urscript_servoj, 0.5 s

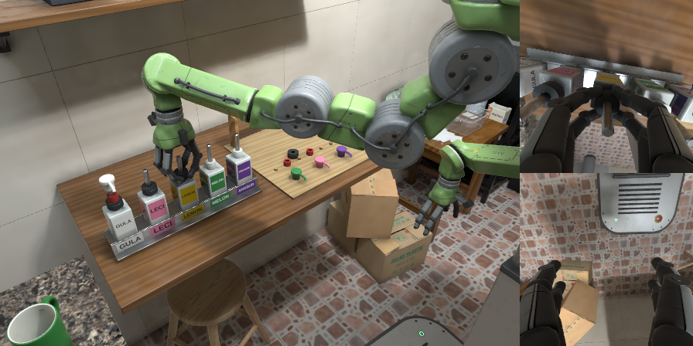R joints -3 -52 49 72 156 83 70, 251 -187 713, 0 0 -100, 0 100 0, 126, tips 18 -74 147, 18 74 147, -18 74 147, -18 -74 147. L joints 39 30 59 14 133 129 -162, 516 551 1046, 0 0 -100, 23 -97 0, 12, tips 19 15 145, 18 -13 145, -18 -13 145, -18 14 145. Torso joints 792. Base. Camera -244 773 1584, 70 -41 -58, -53 -85 -3
servoj([-0.0570, -0.9016, 0.8585, 1.2604, 2.7271, 1.4429, 1.2134]) # right
rq_move(0) # right
set_thumb([0.018, -0.074, 0.147]) # right
set_index([0.018, 0.074, 0.147]) # right
set_middle([-0.018, 0.074, 0.147]) # right
set_ring([-0.018, -0.074, 0.147]) # right
servoj([0.6791, 0.5259, 1.0246, 0.2499, 2.3253, 2.2556, -2.8337]) # left
rq_move(232) # left
set_thumb([0.019, 0.015, 0.145]) # left
set_index([0.018, -0.013, 0.145]) # left
set_middle([-0.018, -0.013, 0.145]) # left
set_ring([-0.018, 0.014, 0.145]) # left
set_torso([0.792])
set_base([0.000, 0.000, 0.0000])

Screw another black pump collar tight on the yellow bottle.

rq_move(199) # left
set_thumb([0.018, 0.021, 0.146]) # left
set_index([0.018, -0.022, 0.147]) # left
set_middle([-0.018, -0.022, 0.147]) # left
set_ring([-0.018, 0.021, 0.147]) # left
set_base([0.000, 0.000, -0.0002])
